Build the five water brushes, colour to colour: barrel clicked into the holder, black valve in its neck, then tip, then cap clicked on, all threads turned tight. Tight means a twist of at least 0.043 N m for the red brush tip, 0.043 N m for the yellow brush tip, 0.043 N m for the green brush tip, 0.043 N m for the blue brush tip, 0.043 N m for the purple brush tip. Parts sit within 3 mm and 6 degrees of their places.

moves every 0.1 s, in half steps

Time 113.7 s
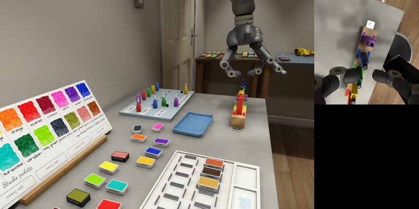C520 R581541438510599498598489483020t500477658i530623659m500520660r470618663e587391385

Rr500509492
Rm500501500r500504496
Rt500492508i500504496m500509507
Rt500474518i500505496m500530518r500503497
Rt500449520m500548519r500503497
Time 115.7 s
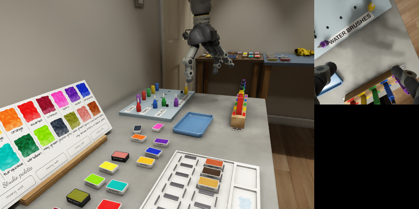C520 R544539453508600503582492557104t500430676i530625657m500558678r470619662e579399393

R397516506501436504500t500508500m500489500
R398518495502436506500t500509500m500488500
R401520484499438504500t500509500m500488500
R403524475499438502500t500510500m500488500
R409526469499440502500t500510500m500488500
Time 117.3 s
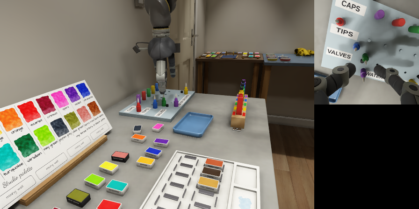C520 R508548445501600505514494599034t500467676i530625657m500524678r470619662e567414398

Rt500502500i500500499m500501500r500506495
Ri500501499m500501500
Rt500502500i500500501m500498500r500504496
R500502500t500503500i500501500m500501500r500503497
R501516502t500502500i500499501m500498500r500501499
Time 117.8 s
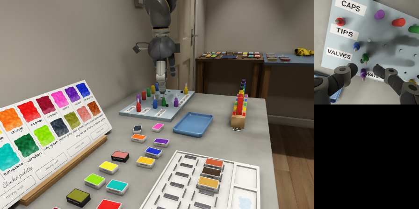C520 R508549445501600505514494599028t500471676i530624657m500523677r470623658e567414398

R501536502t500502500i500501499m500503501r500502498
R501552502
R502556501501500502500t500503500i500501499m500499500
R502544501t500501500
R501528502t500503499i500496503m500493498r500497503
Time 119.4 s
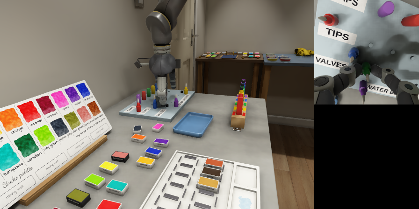C520 R508561446501600506514494599014t500480676i530625657m500517678r470622660e564421400

R504432501498494501500t500506497i500493506m500488495r500495504
R513414502498486499500i500493506r500492506
R539416505498462499500t500507498i500492506r500493505
R566432503495434497500i500492506r500496503
R580450501493420498500i500492506r500499501
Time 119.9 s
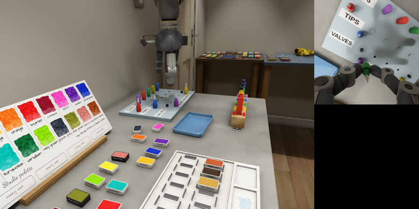C520 R516541446500600504484496599013t500480676i530614665m500516677r470608670e576405402

R582462496494416500500i500492505
R584472487496416499500i500492505
R583478484496414499500i500492505r500499500
R582482480496414501500i500492505
R581486478496416501500i500492504
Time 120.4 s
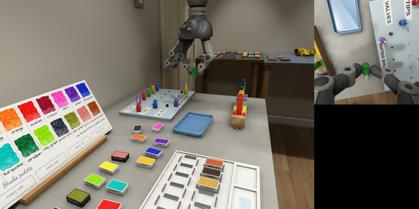C520 R539533442497600499417498555013t500480676i530603673m500516677r470607671e597390409

R582488473498416501500i500496502r500495503
R583492471499416502500i500497501r500493504
R583496469501416504500i500497501
R582500467501416504500
R581504463501416502500
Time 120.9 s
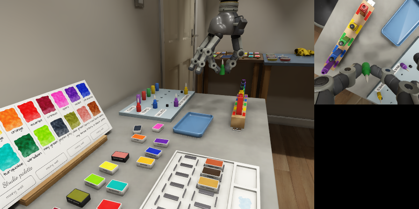C520 R562531434496600497403495477013t500480676i530596676m500516677r470601674e615382409

R578506462502420501500i500499500r500498501
R560510470502438501500
R538514480502462499500
R517512493500482500500
hold
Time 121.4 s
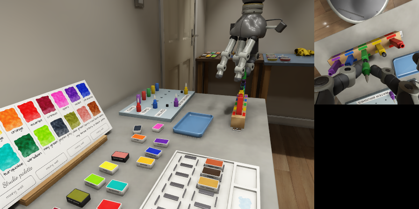C520 R575534427495600497426495433013t500480676i530595676m500516677r470599675e623379408

R500500500499500498500
hold
hold
R502510499501500502500
R504522499501500504500
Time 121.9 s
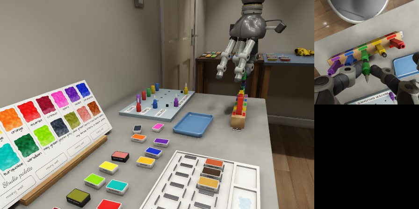C520 R576535427496600497426495433013t500480676i530595676m500516677r470599675e622380408

R502524499501500504500
R500520500
R500518500
R500518500
hold
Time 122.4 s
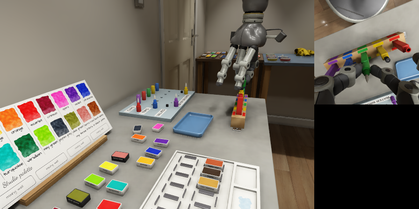C520 R576541427494600497426494433013t500480676i530595676m500516677r470599675e618382412

hold
R502500499
hold
R500500500500502500500
R500500500500510500500
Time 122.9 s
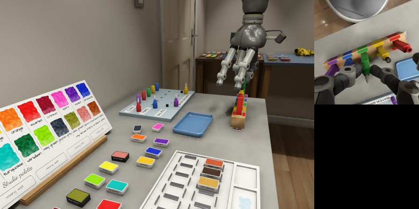C520 R576541427494600498426494434012t500480676i530595676m500516677r470599675e618382412

R500500500500524500500
R500502500500552500500
R500502500498580501500
R499502498498592501500
R500502500500594500500
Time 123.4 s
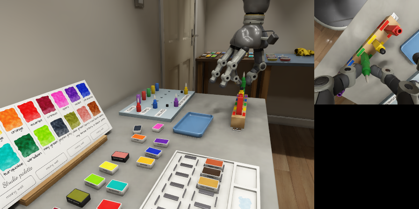C520 R576541427493600500401493484012t500480676i530595676m500516677r470599675e614382407

R500502500499594498500
R499502498498594501500
R498502501498594501500
R500502500500592500500
R499502498500594500500e468504457
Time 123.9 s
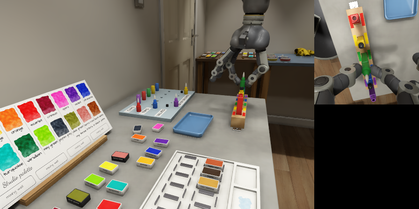C520 R575541427496600504427494568012t500480676i530595676m500516677r470599675e608381398

R500502500500594500500
R498502501500592500500
R498502501500586500500t500505498m500492497r500499500
R498502501500554500500t500502499m500497499
R500502500500512500500t500499500m500501500r500501500
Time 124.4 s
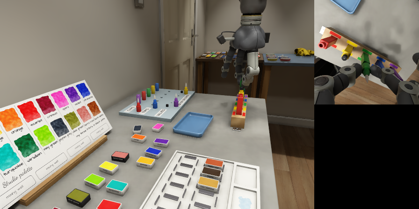C520 R575541427500600506496494600013t500480676i530595676m500516677r470598675e601383389

R500500500500454500500t500498500m500502500r500501500
R500500500500406500500t500496500m500503500
R502500501500388500500
R501498502499386498500m500502500
R500498500499388498500i500513493m500502500r500511493
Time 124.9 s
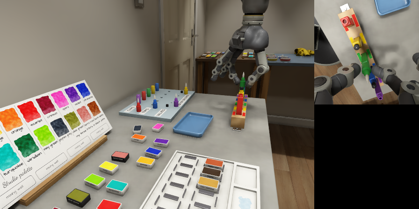C520 R575541427496600504426494567020t500476676i530595676m500520678r470599675e607382398

R500500500498388501500i500517491m500502500r500514491
R501500502498388501500i500521488r500515490
R501498502500390500500i500517488r500515489
R500500500500390500500i500513491r500512491
R500500500500396500500t500504500i500509493m500497500r500510492
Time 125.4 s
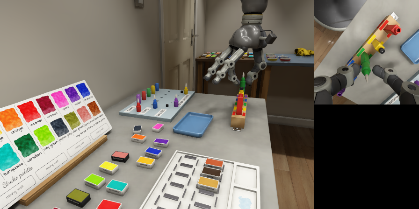C520 R575541427495600499406495467022t500476676i530619661m500522678r470620661e615382409

R501500502498438501500t500505500m500496500r500505496
R500500500
R499500498500502500500t500505500m500496500
R499500498500506500500t500499500m500496500
R500500500500512500500t500501500m500501500
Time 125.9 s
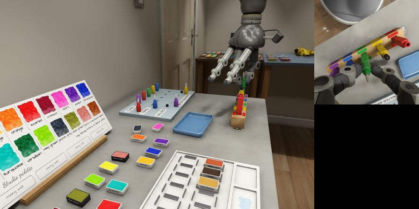C520 R575541427495600497418494443015t500480676i530625657m500518678r470625657e617382412

R500500500500526500500t500503499i500499501m500496499r500499501
R500502500500560500500t500507498i500496504m500492497r500496504
R500502500500590500500t500509497i500491507m500489496r500491507
R500502500500604500500t500508497i500491507r500491507e471496459
R500502500500606500500t500508497i500492506m500489496r500492506
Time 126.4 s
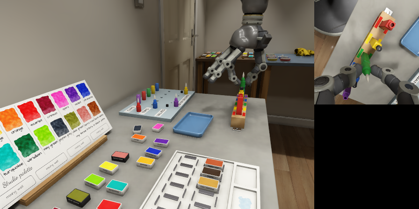C520 R575541428494600500400494504013t500481676i530617663m500517678r470617663e612382406

R500500500500606500500i500492506r500492506
R500502500500604500500i500492505r500492505
R500502500500604500500i500492505r500492505
R500500500499606498500i500492505r500492505
R500502500499606498500i500492505r500492505
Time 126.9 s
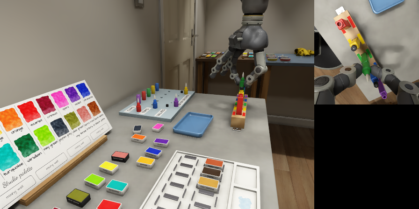C520 R575541428497600504452495587012t500481676i530606671m500517678r470606671e605382395

R500502500502598499500i500492504r500492504
R500500500502560499500
hold
R500500500500502500500i500496502r500496502
R500500500
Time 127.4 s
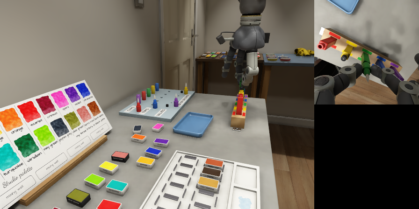C520 R575541428500600505497495600012t500481676i530597675m500517678r470598675e601383389

Rt500506498i500498501m500492497r500498501
R500500500500500500500t500502499i500501499m500497499r500501499
R500500500500494500500t500499500i500503499m500501500r500503499
R500500500500452500500t500498500m500502500
R500500500500406500500t500497500m500503500
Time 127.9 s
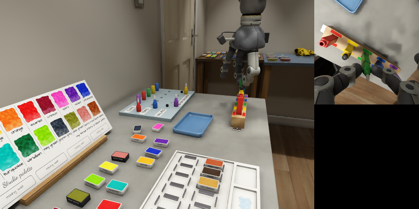C520 R575541427499600505482495598016t500480676i530598675m500519678r470598675e602383391

R502500501500388500500t500497500m500503500
R501498502500388500500t500497500
R500498500498390501500i500510494r500510494
R500500500498388501500i500515491m500501500r500518488
R500500500500388500500i500516490r500520487
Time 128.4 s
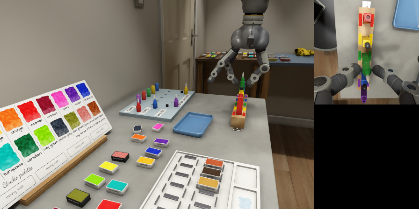C520 R575541427495600502405495530022t500476676i530606671m500521678r470606671e610382403

R500500500500388500500i500515489r500516489
R500500500500388500500i500512490r500510492
R501500502500398500500t500504500i500510492m500496500r500506495
R500500500500440500500t500505500m500495500
Rm500495500
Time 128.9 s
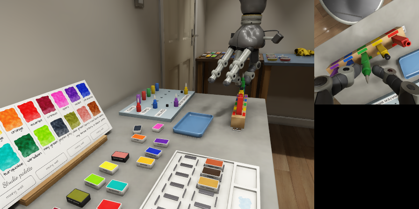C520 R575541427496600497418495443018t500478676i530625657m500519678r470623659e616383412

Rt500505500m500495500
R500500500498506501500t500499500m500495500
R500500500498514501500t500502499m500497499
R500500500500526500500t500505498i500497502m500493497r500498502
R500502500500558500500t500509497i500493506m500489495r500493506
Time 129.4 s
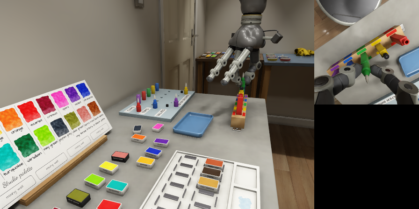C520 R575541427495600497413494451014t500479676i530624658m500516678r470624657e616382411

R500502500500590500500i500492506r500490508
R502500499500604500500t500509497i500492506m500489496r500491507
R500502500500606500500i500492506r500492506
R500502500499606498500i500492505r500492505e468500455
R500500500499606498500i500492505r500492505
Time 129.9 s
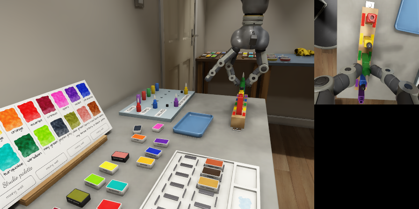C520 R575542427495600502410495543012t500481676i530612667m500516678r470612667e609382402

R500500500502606499500i500492505r500492505
R500502500502606499500i500492505r500492505
R500502500500606500500i500492505r500492505
R500500500500598500500t500506498i500495503m500491497r500496502
R500500500500560500500t500502499i500501499m500497499r500502499
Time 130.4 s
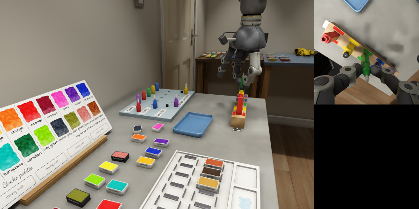C520 R575542428499600505488495599012t500481676i530601674m500516678r470600674e602383391

R500502500500514500500t500499500i500505497m500501500r500505497
R502500501500454500500t500498500m500502500
R502500499500406500500t500497500m500503500
R500500500500388500500t500496500m500503500
R500498500500386500500m500503500
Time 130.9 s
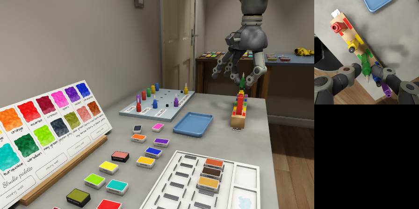C520 R575542427497600504443495582019t500477676i530605671m500520678r470605671e605382396

R500498500500388500500t500498500i500506496r500506496
R500498500500388500500i500512492r500512492
R501500502498388501500i500514490r500515490
R501500502498390501500i500512491r500513490
R500500500500390500500i500508493
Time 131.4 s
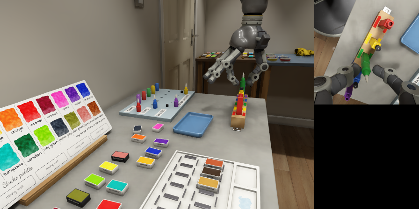C520 R575541427495600499401495487023t500476676i530619662m500522678r470620661e613382407

R500500500500396500500t500504500i500506495m500495500r500505496
R500500500498438501500t500505500m500494500
Rt500505500
R500500500500502500500t500502500m500494500
R499500498500506500500m500497499
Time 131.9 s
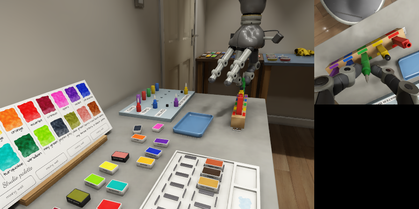C520 R575541427496600497418495442015t500479676i530625657m500517679r470624657e616383412

R499500498500514500500t500504498i500497503m500493497r500498502
R500500500500526500500t500508497i500493506m500489495r500493506
R500500500500558500500i500493506m500488495
R500502500500590500500t500509497i500492506r500492506
R500502500500604500500i500492506r500492506e471496461
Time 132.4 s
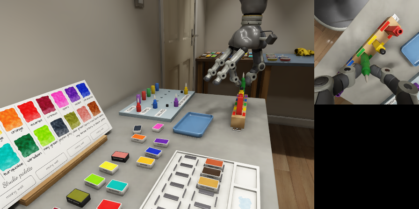C520 R575542427495600499402495483012t500480676i530618663m500515678r470618663e614382408

R500500500500606500500t500508497i500492506r500492506
R500500500502606499500i500492505r500492505
R500502500502606499500i500492505r500492505
R500502500500604500500i500492505r500492505
R500500500500604500500i500492505r500492505
